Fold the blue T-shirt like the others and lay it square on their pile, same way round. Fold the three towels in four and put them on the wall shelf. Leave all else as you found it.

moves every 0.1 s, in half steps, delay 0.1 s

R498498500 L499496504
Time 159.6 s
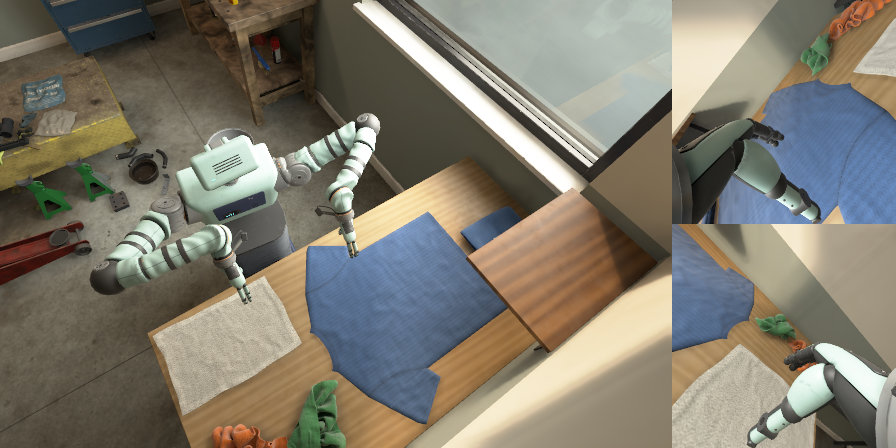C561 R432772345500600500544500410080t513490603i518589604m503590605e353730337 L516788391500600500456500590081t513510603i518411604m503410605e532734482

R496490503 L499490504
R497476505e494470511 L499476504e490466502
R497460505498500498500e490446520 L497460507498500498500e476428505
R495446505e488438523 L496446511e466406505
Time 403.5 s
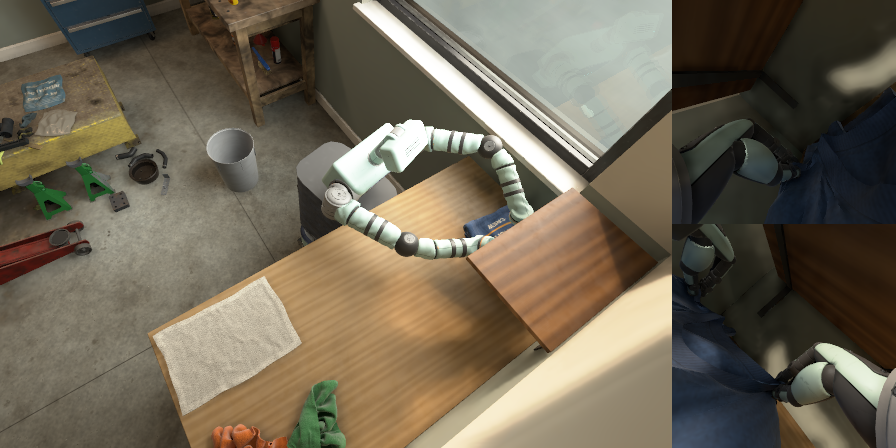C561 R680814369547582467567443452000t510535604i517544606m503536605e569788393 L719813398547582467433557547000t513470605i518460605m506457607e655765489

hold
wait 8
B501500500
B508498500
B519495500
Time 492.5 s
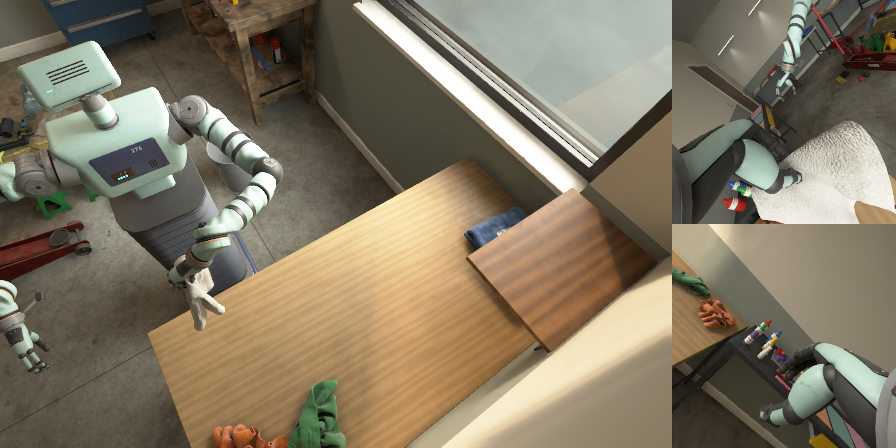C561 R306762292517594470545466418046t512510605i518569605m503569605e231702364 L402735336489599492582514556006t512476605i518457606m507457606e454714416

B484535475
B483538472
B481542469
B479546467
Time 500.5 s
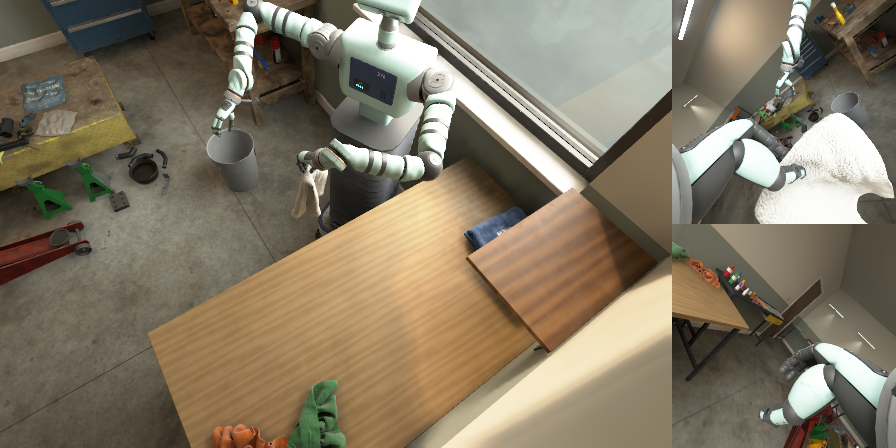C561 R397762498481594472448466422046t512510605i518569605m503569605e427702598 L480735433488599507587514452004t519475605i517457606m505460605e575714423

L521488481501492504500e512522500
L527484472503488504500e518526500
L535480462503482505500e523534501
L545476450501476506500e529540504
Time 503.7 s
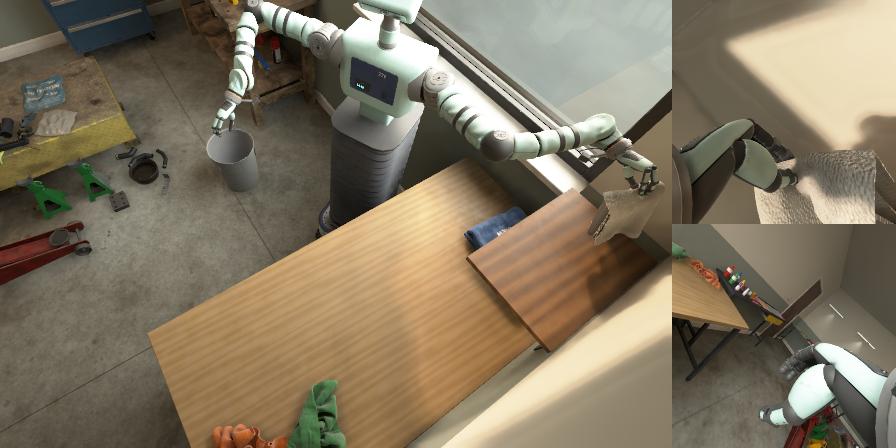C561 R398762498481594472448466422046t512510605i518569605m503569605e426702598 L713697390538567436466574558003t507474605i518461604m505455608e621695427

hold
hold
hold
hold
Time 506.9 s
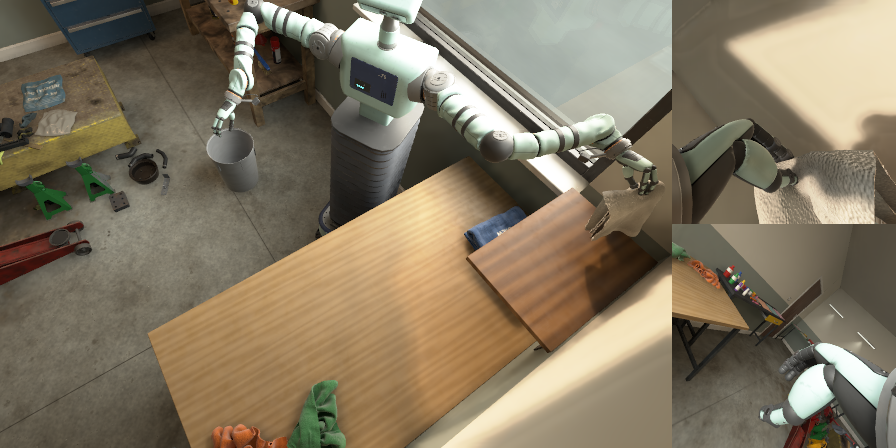C561 R398762498481594472448466422046t512510605i518569605m503569605e427702598 L713696390538567436466574558003t507474605i518461604m505455608e620695427

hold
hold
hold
B499501498
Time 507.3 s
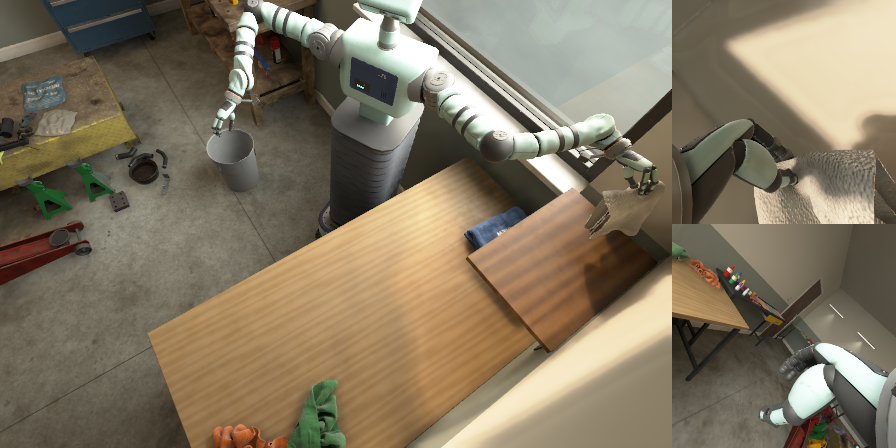C561 R398762498481594472448466422046t512510605i518569605m503569605e427702598 L713696390538567436466574558003t507474605i518461604m505455608e620695427

B495509488
B490521473
B487528465
B488524470
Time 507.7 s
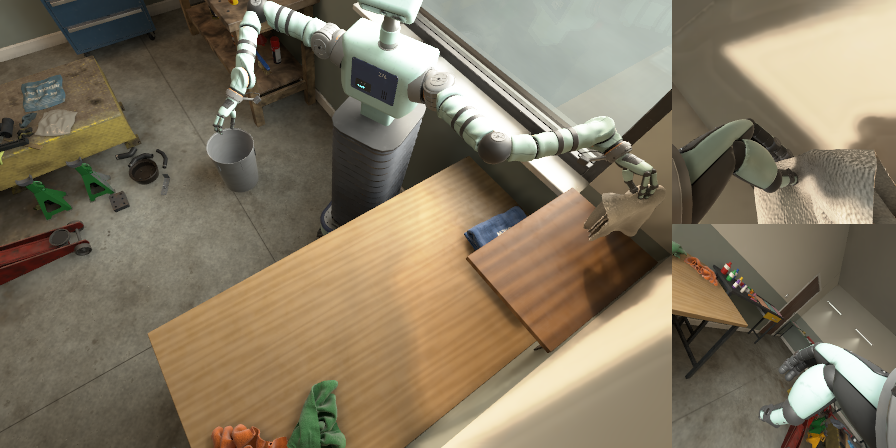C561 R399763504481594472444466424046t512510605i518569605m503569605e434702602 L709695384536567435469575559003t507474605i518461604m505455608e621695424

B494512485
hold
hold
L464478505
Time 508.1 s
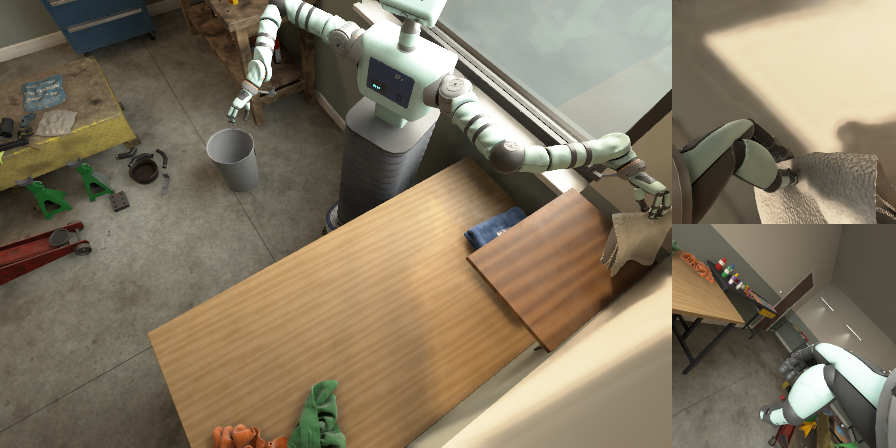C561 R410760510477594474441465427046t512510605i518569605m503569605e445702607 L715699373531568433471574561003t507474605i518461604m505455608e621695419

hold
hold
hold
hold
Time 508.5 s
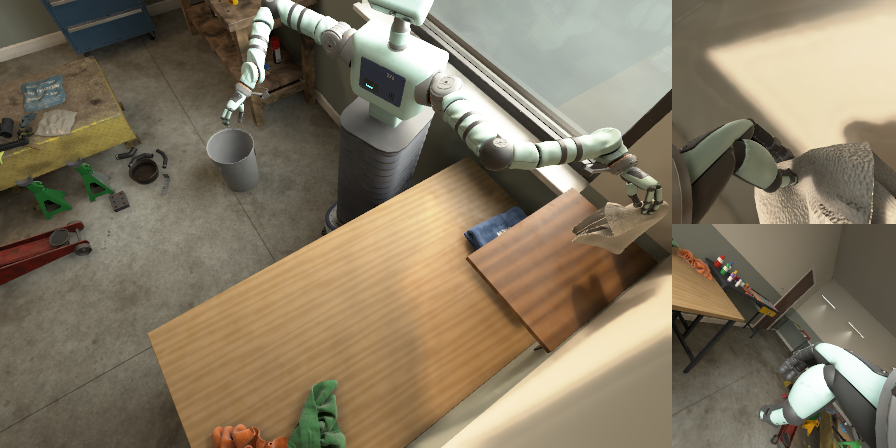C561 R405763511479594473440466427046t512510605i518569605m503569605e444702607 L708695374532567433472574561003t507474605i518461604m505455608e621695419

hold
hold
hold
hold
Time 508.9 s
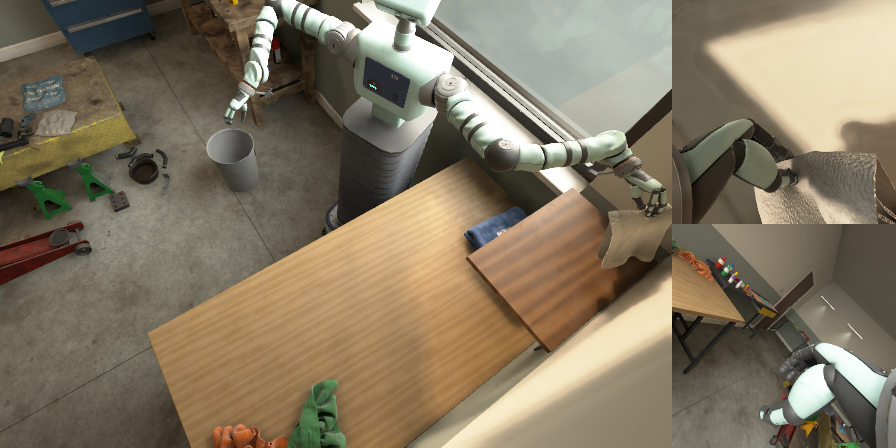C561 R407761510478594474440466427046t512510605i518569605m503569605e445702607 L711697374532567433471574561003t507474605i518461604m505455608e621695419

hold
hold
hold
hold
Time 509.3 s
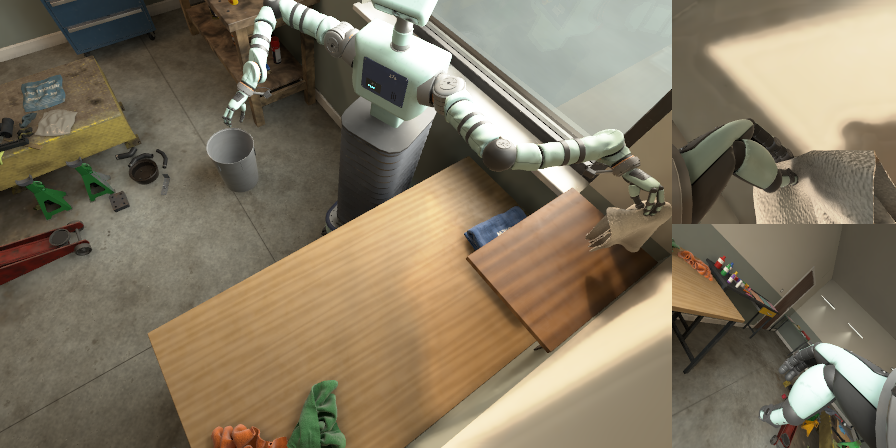C561 R406762511479594473440466427046t512510605i518569605m503569605e445702607 L710696374532567433472574561003t507474605i518461604m505455608e621695419

hold
hold
hold
L501496504
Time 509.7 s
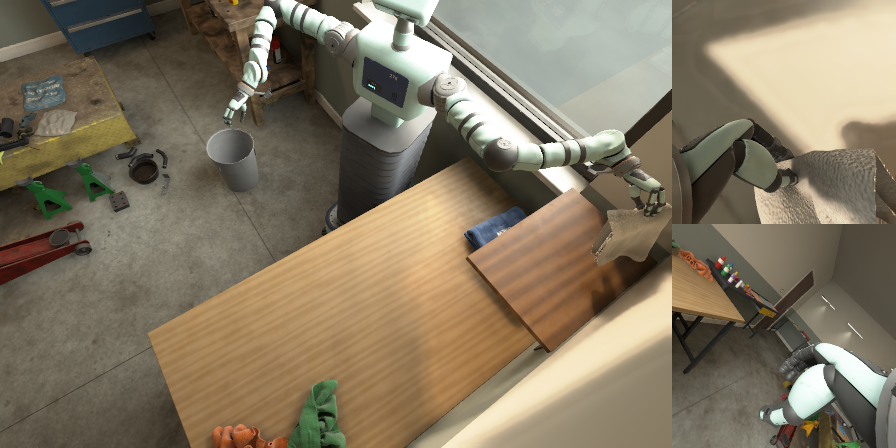C561 R406762511478594474440466427046t512510605i518569605m503569605e445702607 L710696374532567433472574561003t507474605i518461604m505455608e621695419

hold
hold
hold
hold
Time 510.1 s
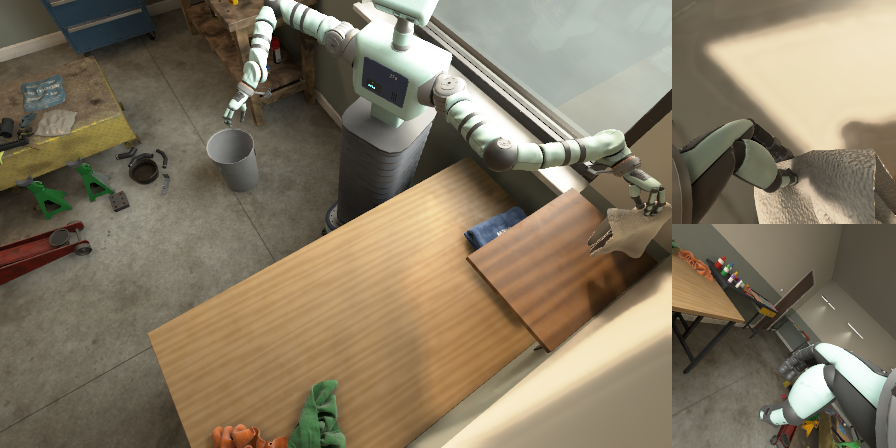C561 R406762511478594474440466427046t512510605i518569605m503569605e445702607 L710696374532567433472574561003t507474605i518461604m505455608e621695419

hold
hold
hold
hold
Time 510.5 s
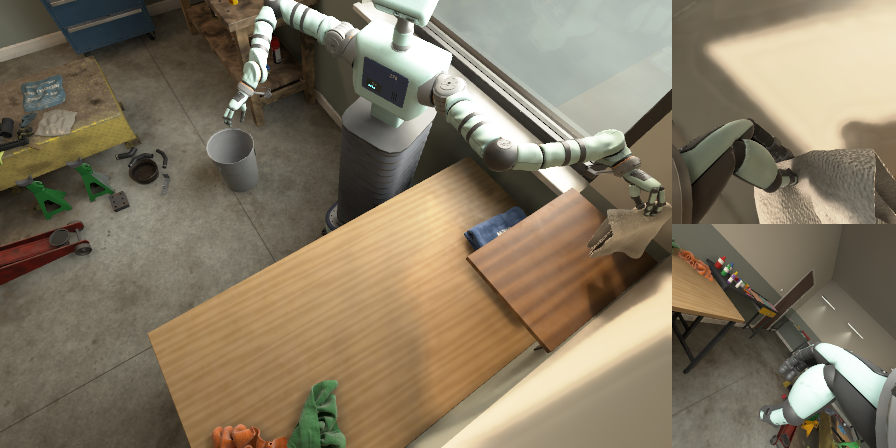C561 R406762511478594474440466427046t512510605i518569605m503569605e445702607 L710696374532567433472574561003t507474605i518461604m505455608e621695419

hold
hold
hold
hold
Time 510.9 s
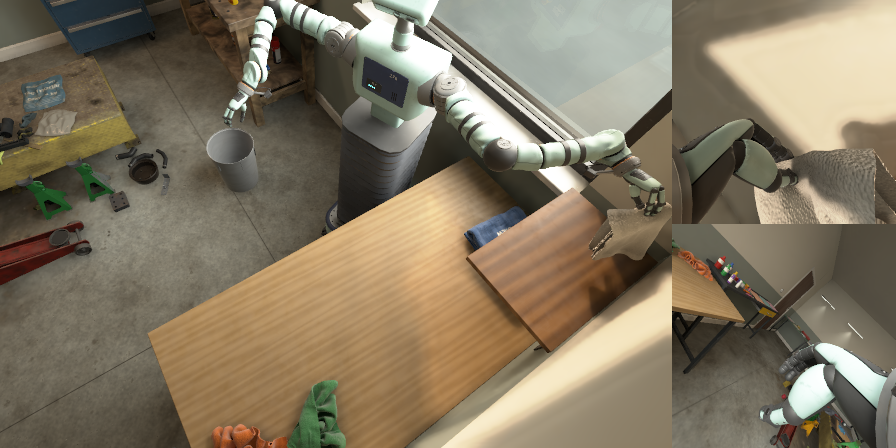C561 R406762511478594474440466427046t512510605i518569605m503569605e445702607 L710696374532567433472574561003t507474605i518461604m505455608e621695419

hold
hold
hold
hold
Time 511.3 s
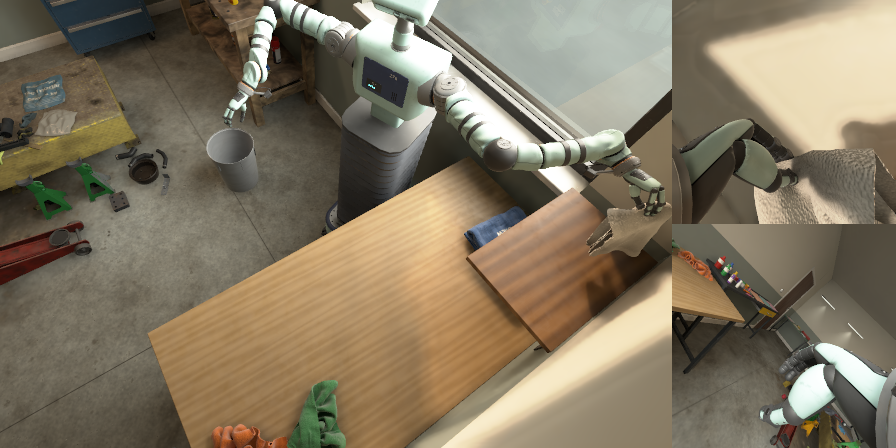C561 R406762511478594474440466427046t512510605i518569605m503569605e445702607 L710696374532567433472574561003t507474605i518461604m505455608e621695419

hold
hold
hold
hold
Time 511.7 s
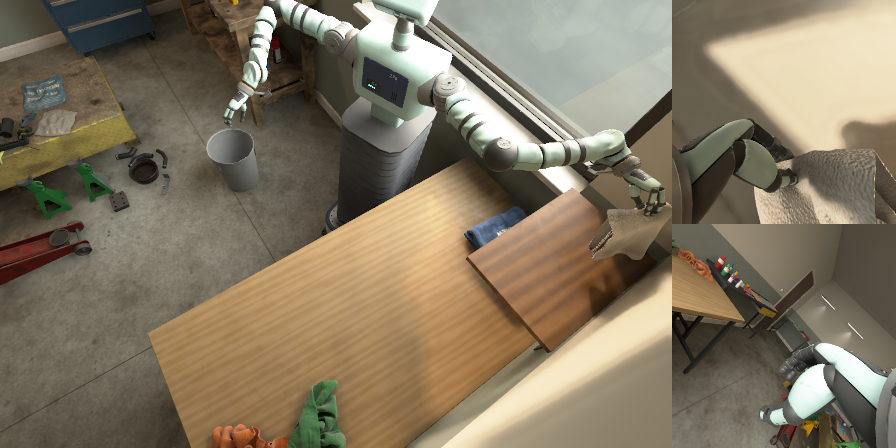C561 R406762511478594474440466427046t512510605i518569605m503569605e445702607 L710696374532567433472574561003t507474605i518461604m505455608e621695419

L520502498498498500500
L542506493498496498500
L552508493498494498500
L552510493498494498500
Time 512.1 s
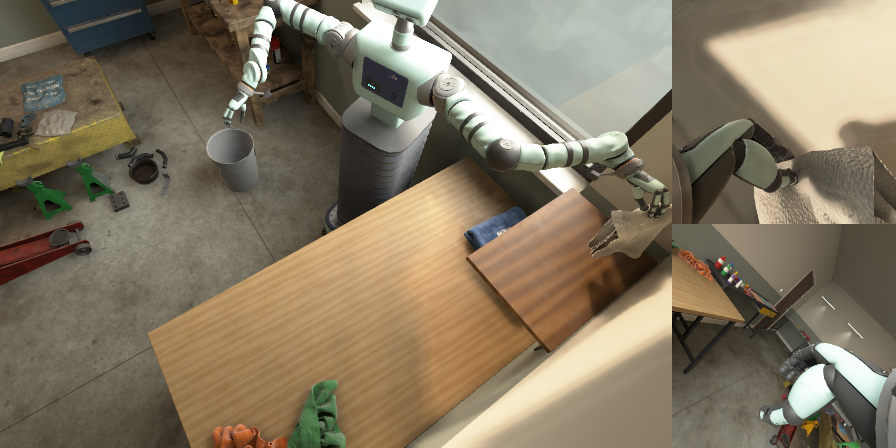C561 R406762511479594473440466427046t512510605i518569605m503569605e445702607 L714697373533567433471575560003t507474605i518461604m505455608e625696420

L549510492498494498500
L549508492498494498500
L547508492498494498500
L545508493498494498500
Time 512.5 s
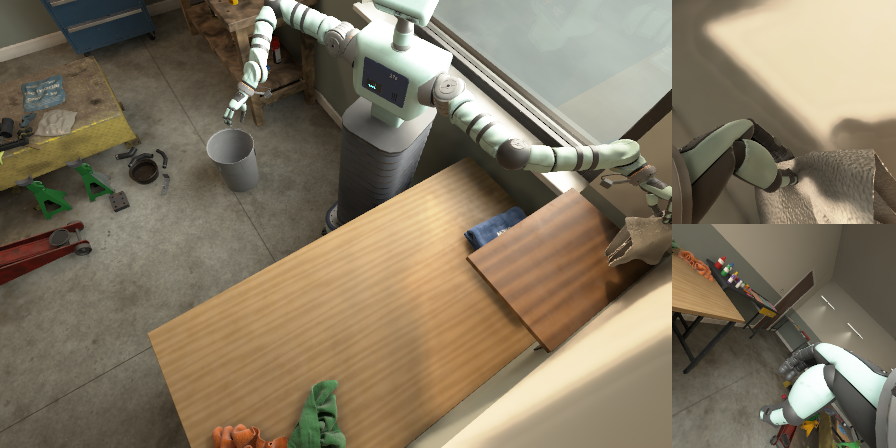C561 R407762511478594473440466427046t512510605i518569605m503569605e445702607 L726700370536565434469576558003t507474605i518461604m505455608e634699424

L542510493498494498500
L535512493
L525514491498498500500
L517516492
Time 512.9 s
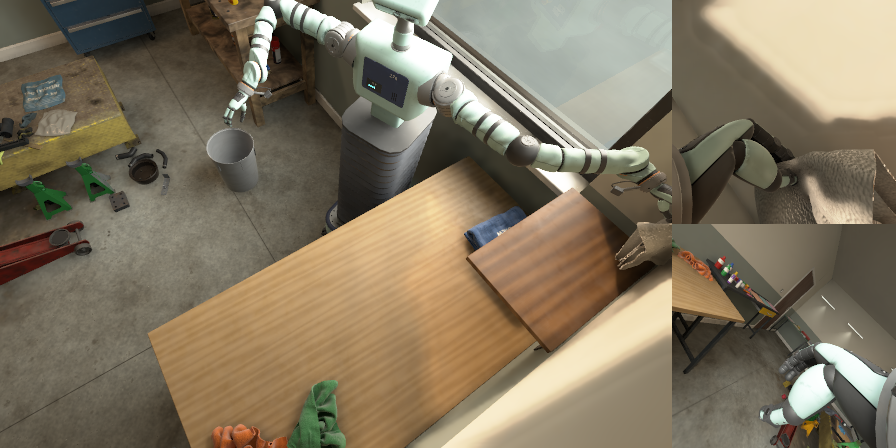C561 R406762511478594473440466427046t512510605i518569605m503569605e445702607 L735704368539564434468576556003t507474605i518461604m505455608e643701429

L506516499
L498514509
L493514516
L488514519
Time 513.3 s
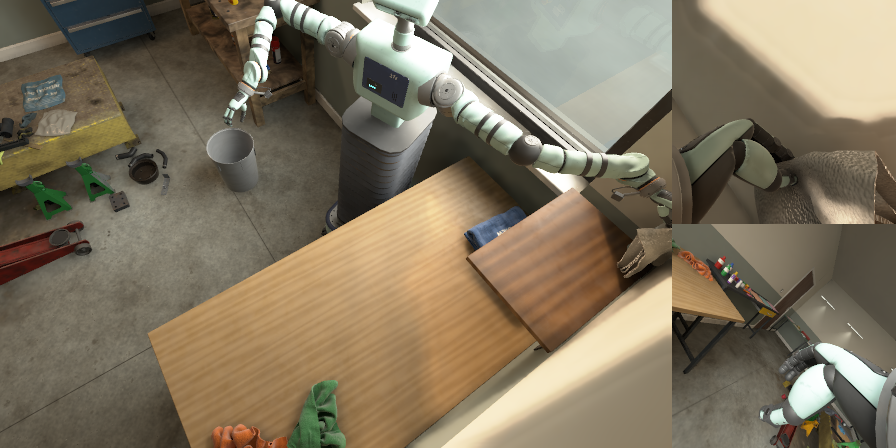C561 R407762511478594473440466427046t512510605i518569605m503569605e445702607 L737708367539564434467577555003t507474605i518461604m505455608e646703430

L488514521
L488512521e479500488
L488514521e483496489
L488514521
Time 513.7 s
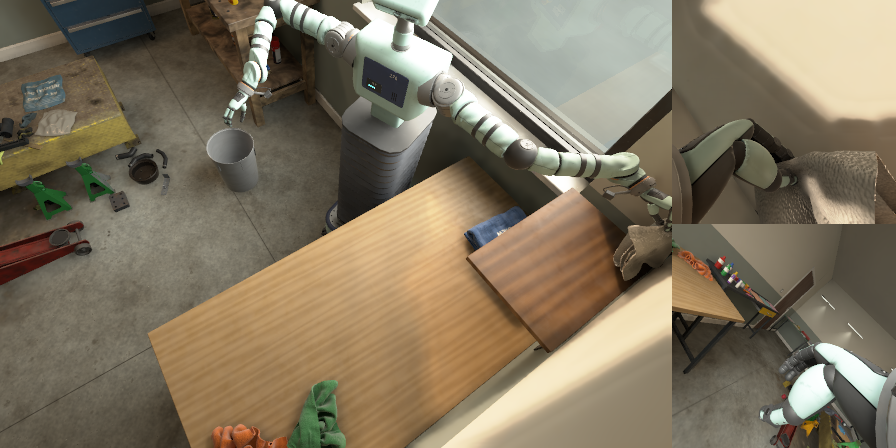C561 R406762511478594474440466427046t512510605i518569605m503569605e445702607 L735712371539564434467577555003t507474605i518461604m505455608e642704428

L486514523500500498500
L485514526
L483514528498500498500
L483516528
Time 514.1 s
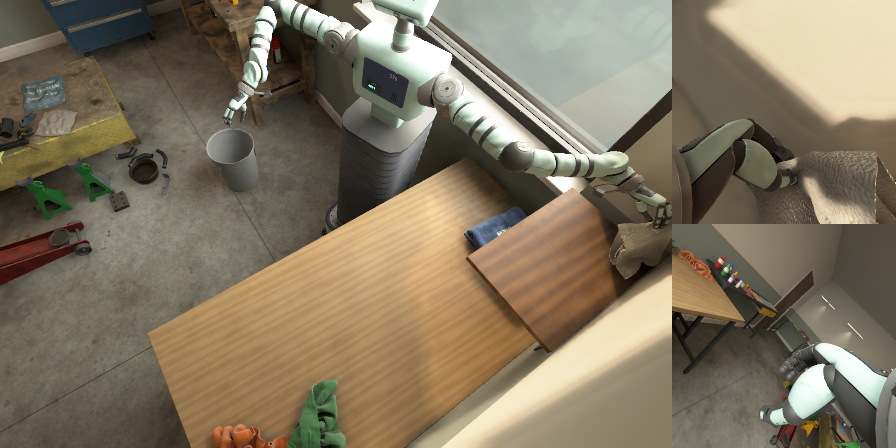C561 R406762511478594474440466427046t512510605i518569605m503569605e445702607 L732716376540563434468577555003t507474605i518461604m505455608e638704425

L485516528498500498500
L485516526498500498500
L485518526
L485520528498500500500
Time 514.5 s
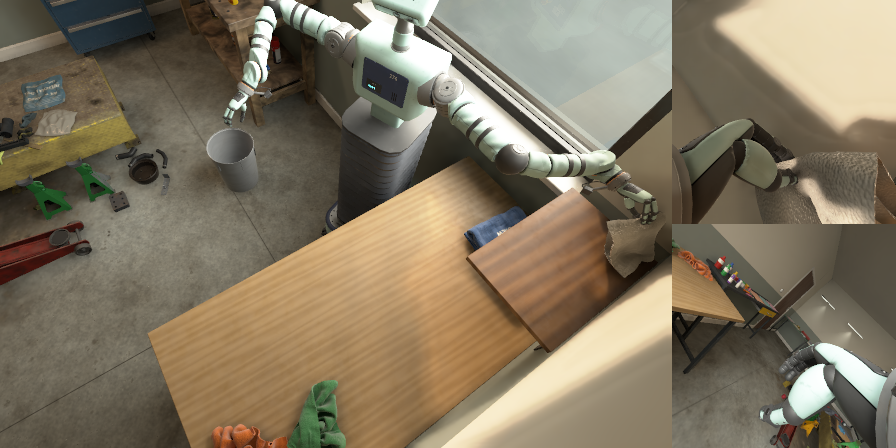C561 R406762511478594474440466427046t512510605i518569605m503569605e445702607 L729720381541562433469579553003t507474605i518461604m505455608e634705423

L485522528
L485522528498500498500
L485522528
L485522528498500500500e496492499
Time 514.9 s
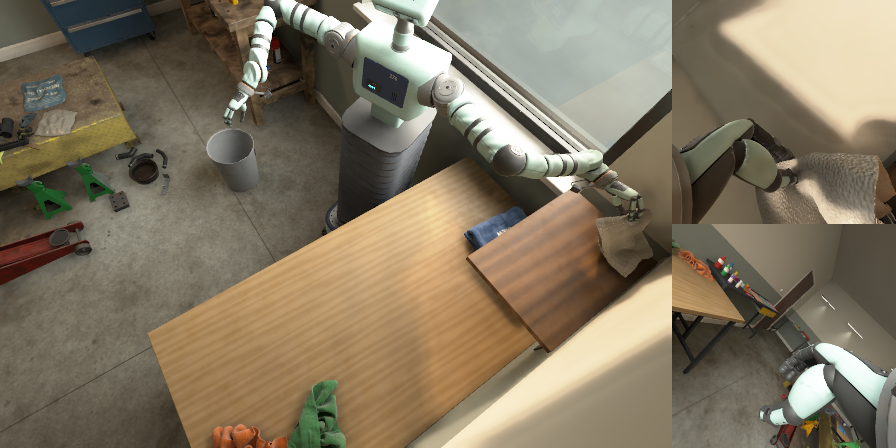C561 R406762511478594474440466427046t512510605i518569605m503569605e445702607 L725726387541560432470580552003t507474605i518461604m505455608e632706422

L485522526
L485522526498500500500
L485522528498500498500
L485520526
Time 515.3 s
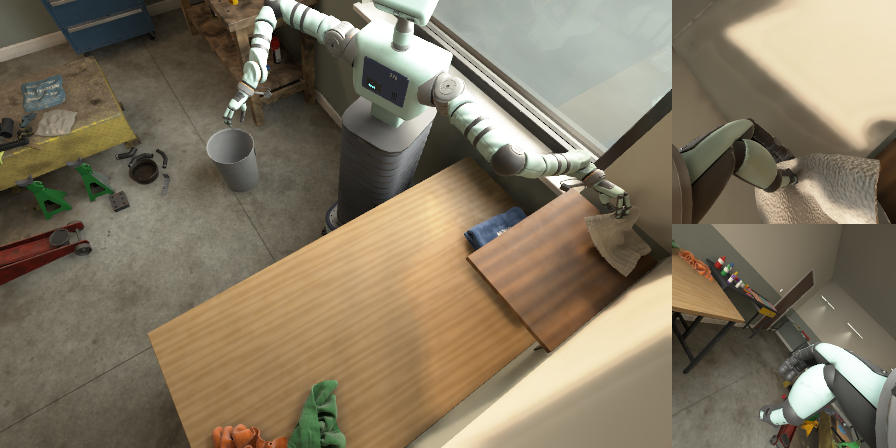C561 R406762511478594473440466427046t512510605i518569605m503569605e445702607 L722732392541559431470580551003t507474605i518461604m505455608e632705422

L491512516
hold
hold
hold
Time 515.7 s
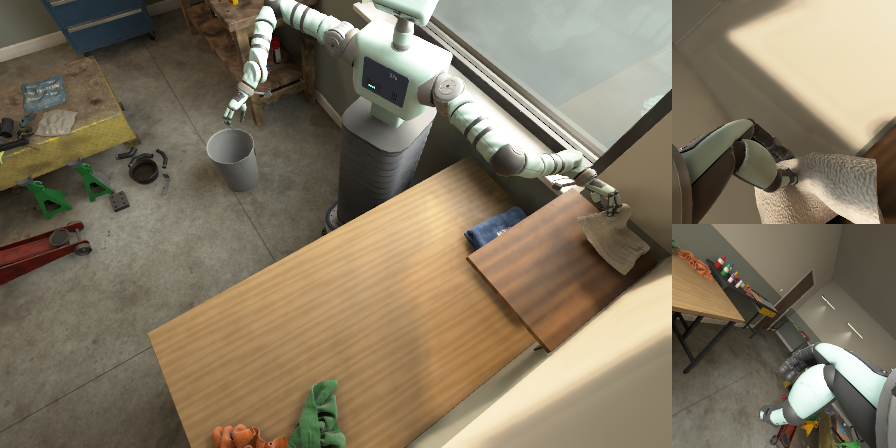C561 R406762511478594473440466427046t512510605i518569605m503569605e445702607 L720735396542559431470581551003t507474605i518461604m505455608e632705422

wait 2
L495508513
L488520523498500498500
L485524526
L485524526498500498500
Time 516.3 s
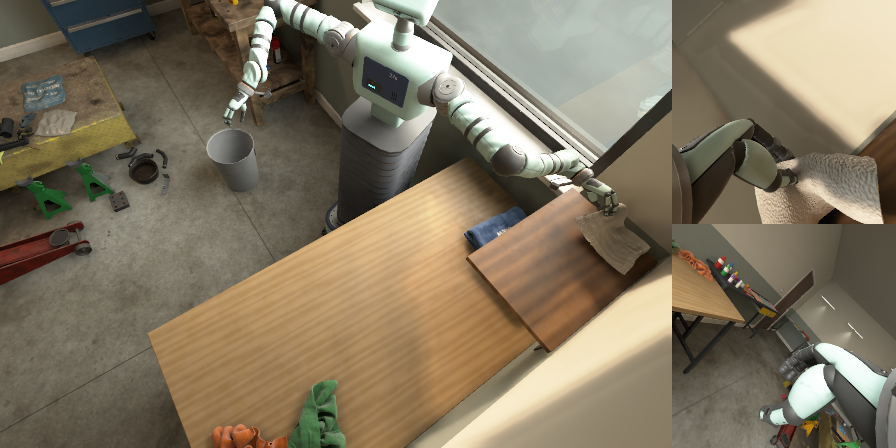C561 R406762511478594474440466427046t512510605i518569605m503569605e445702607 L719737398542558430471581550003t507474605i518461604m505455608e632705422

L487524525
L486524523498500500500
L486522523498500498500e500512500
L486520523e467600490
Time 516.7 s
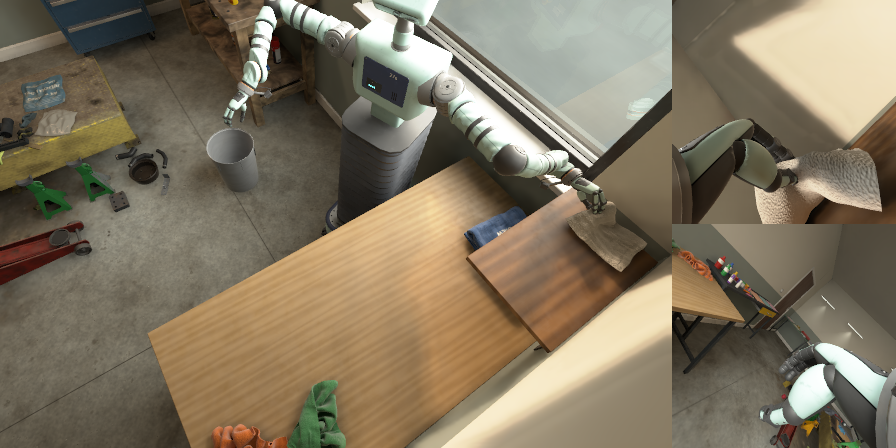C561 R406762511478594473440466427046t512510605i518569605m503569605e445702607 L716743403542557429471582549003t507474605i518461604m505455608e634706423

L488520523e460620492
L488522519498500498500e480574502
L489516517496500499500e485554505
L491514518e482564510
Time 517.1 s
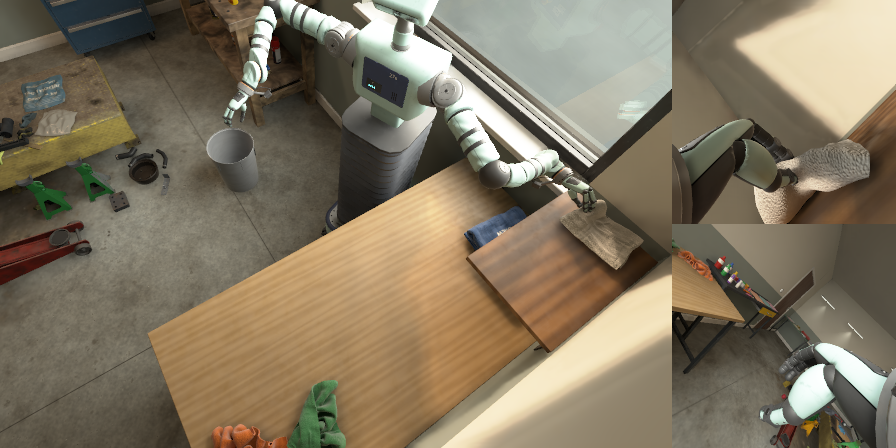C561 R406762511478594474440466427046t512510605i518569605m503569605e445702607 L713748408543555429472583548003t507474605i518461605m505455608e628723422

L491516518498500498500e482562514
L491516516e483556516
L491516516498500498500e483552516
L491514516496500499500e487546515
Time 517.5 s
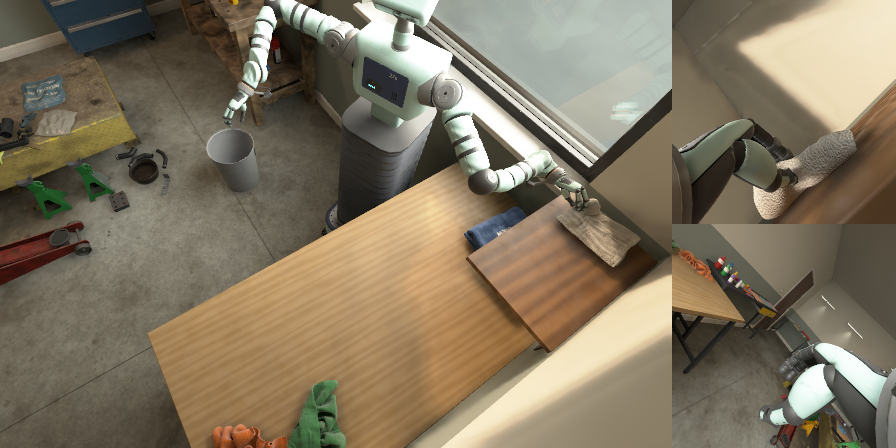C561 R406762511478594473440466427046t512510605i518569605m503569605e445702607 L711752411543554428473584547003t507474605i518461605m505455608e624736425

L494508511e492528510
hold
hold
L500500500
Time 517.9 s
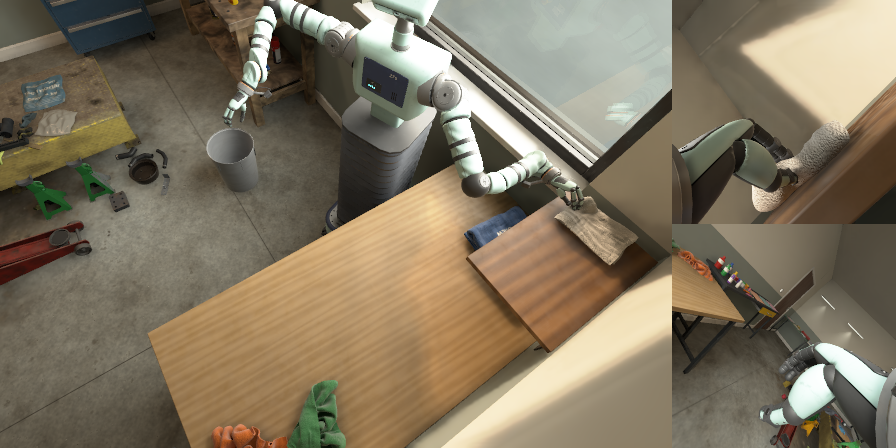C561 R406762511478594473440466427046t512510605i518569605m503569605e445702607 L710754413544552427473585545003t507474605i518460605m505455608e623743427

hold
Lt507478492i498509495m499507494e497510505
L500498502t506496498i500490501m498491498
Lt506509500i501480502m499485498
Lt508512500i503479500m499485498
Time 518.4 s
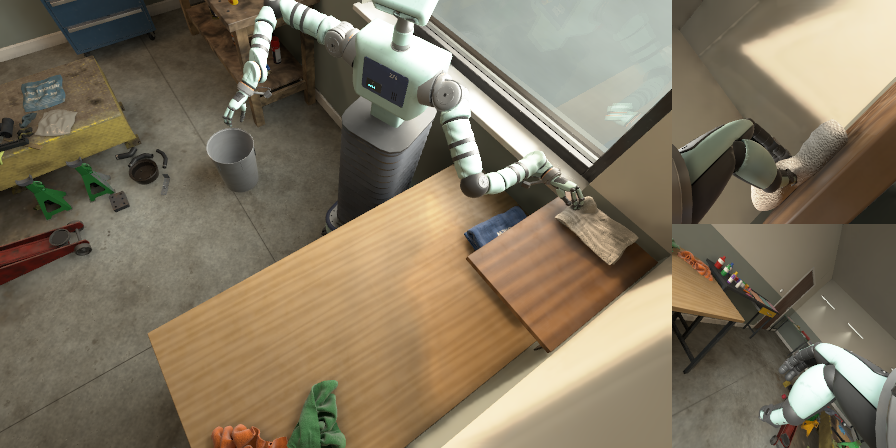C561 R406762511478594473440466427046t512510605i518569605m503569605e445702607 L709755413544553427473585545006t506473604i515458605m504452607e622744428

Lt505513500i503482498m500487497
Lt502506500i501492499m500494499
Lt500501500i500498500m500499500
Li499502501e496508503
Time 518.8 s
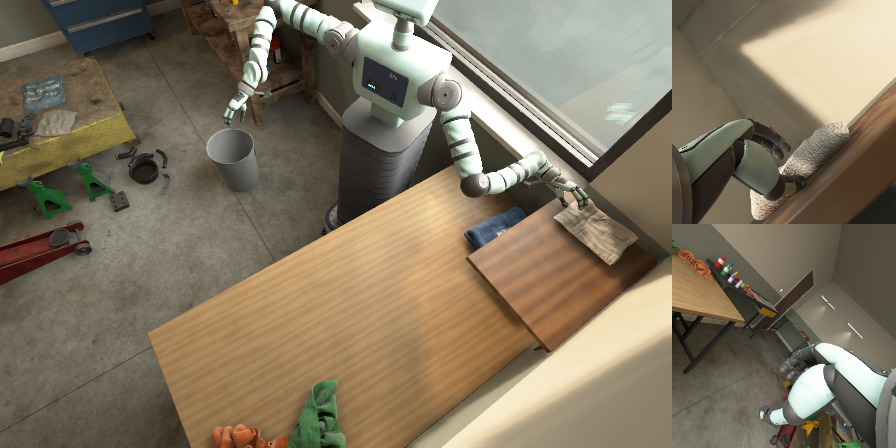C561 R406762511478594473440466427046t512510605i518569605m503569605e445702607 L710755413544553427473585545035t513484604i519436605m503436604e622744428

hold
L500498502t499501501e493518507
Le492522512
L501498504e494520511
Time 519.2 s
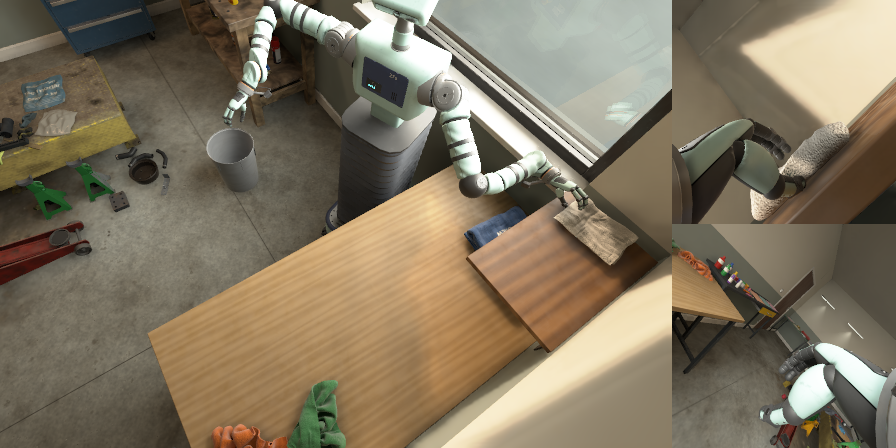C561 R406762511478594473440466427046t512510605i518569605m503569605e445702607 L709755413544553427473585545034t513484604i518437606m503437605e621746429

L499498504500500500500e494518509
Le494518509
L499496504e494518509
L497496507502500500500e494520511
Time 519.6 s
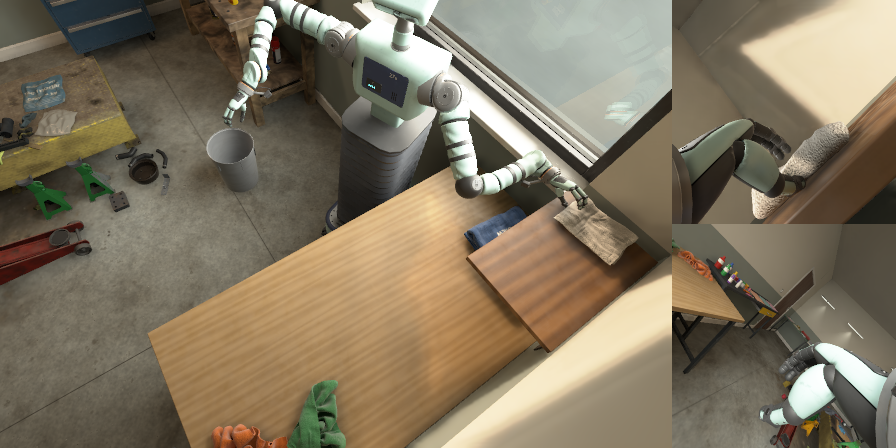C561 R406762511478594473440466427046t512510605i518569605m503569605e445702607 L709755414543553427473585545033t512483605i518437606m503437605e620750431

L494498511502500502500e493522514
L491496514502500502500t500500499e493520514
L491496516502500502500e493520514
L491496516502500502500e493524518
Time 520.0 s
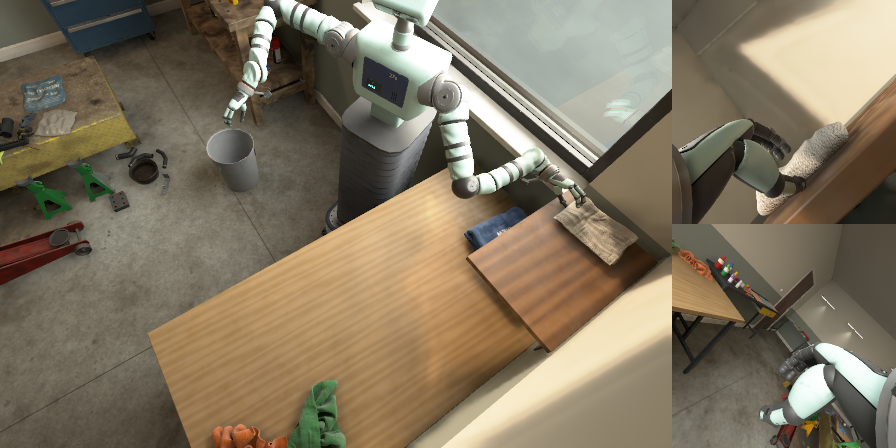C561 R406762511478594473440466427046t512510605i518569605m503569605e445702607 L708754416543554428472584547034t512484605i518437606m503437605e619755434

L488494519505500503500e491530524
L486492523507500505500e492536530
L483490526507500505500e493538536
L481490528507500505500e494540540
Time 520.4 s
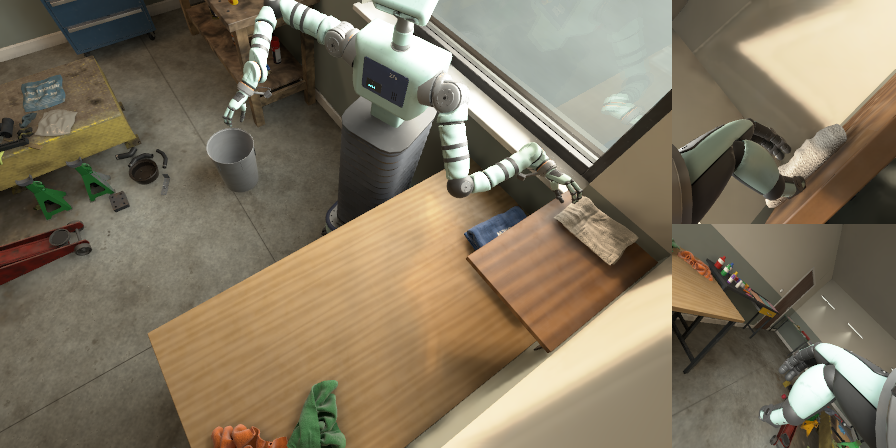C561 R406762511478594473440466427046t512510605i518569605m503569605e445702607 L705754420542558430470581550034t512484604i518438606m503437605e617761439

L481488528509500506500e498536541
L481484524511502506500e505526534
L479470519516506509500e522514528
L477460515523510514500e540508526
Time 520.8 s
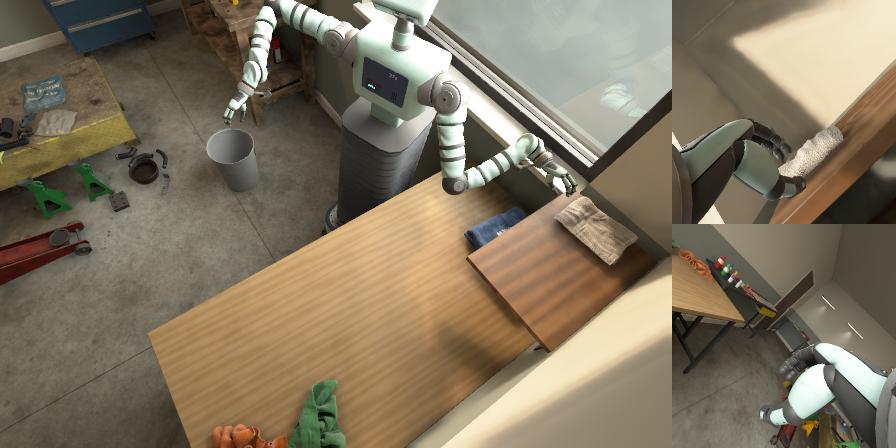C561 R406762511478594473440466427046t512510605i518569605m503569605e445702607 L701751426539565435467576556034t512484604i518438606m503437605e616769447

L475456515528512515500e553504530
L474454514528512515500e563500536
L476454513528510515500
L476454513528510515500e585502576
